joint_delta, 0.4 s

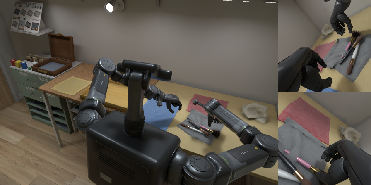R joints 89 36 -86 92 45 -72 69, 629 -159 829, 5 -1 -100, 99 -12 5, 33, tips 15 22 124, 21 69 125, 4 70 125, -12 70 122, -28 72 109. L joints 121 31 -136 97 1 -5 111, 597 60 853, 23 -25 -94, -65 68 -34, 16, tips 15 -25 124, 15 -69 125, 6 -43 74, -10 -40 66, -22 -39 59. Torso joints 199. Base. Camera -337 -272 1602, 71 46 -54, 54 -84 -1

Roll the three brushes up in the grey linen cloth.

R489483495493469498530497t500502500i500500500m500498500r500499500l500500500 L500500500500500500500499t500500500i500500500m500500500r500500500l501500500 B500500500
